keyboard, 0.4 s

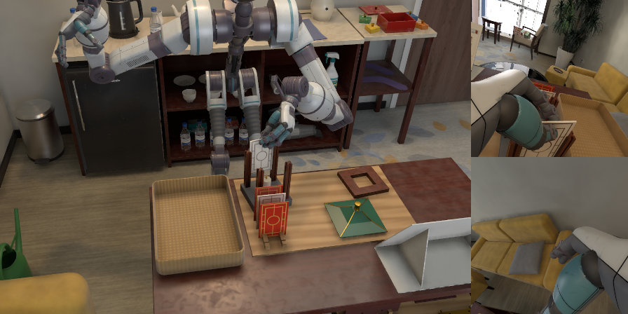R -557 758 1610, 45 58 -68, -89 29 -34, 119, tips 21 -14 152, 30 130 154, 6 130 155. L 117 996 1402, -69 64 -32, -39 5 92, 0, tips 21 -49 153, 34 -68 154, 9 -68 154. Base. Camera 2015, 1 61 79, 100 -1 0

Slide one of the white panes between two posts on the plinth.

L> f41 thumb 0 1 1
